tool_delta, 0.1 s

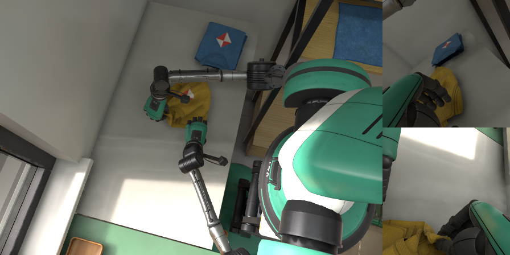R -103 1132 454, 19 94 27, -51 33 -79, 0, tips 18 41 125, 22 55 127, 4 48 125, -13 47 122, -28 49 109. L 38 1127 373, 5 96 28, -14 29 -95, 40, tips 15 -20 124, 21 -74 126, 4 -74 125, -12 -75 122, -27 -76 110. Base. Camera 1199, 0 94 33, 100 0 0

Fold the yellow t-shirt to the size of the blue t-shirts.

Rt504546470i496468484m502487492r500500500l500500500 L495485513499500502499t500500500i500500500m500500500l500500500 B500500500
